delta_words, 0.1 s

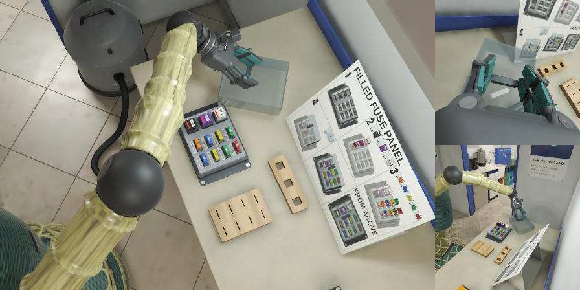R 116 1133 626, 75 64 -15, -20 1 -98, 55. Camera 1297, 2 94 34, 100 -2 0

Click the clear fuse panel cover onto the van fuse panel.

R left 14 near 20 tipnear 1 cw 9 close 10
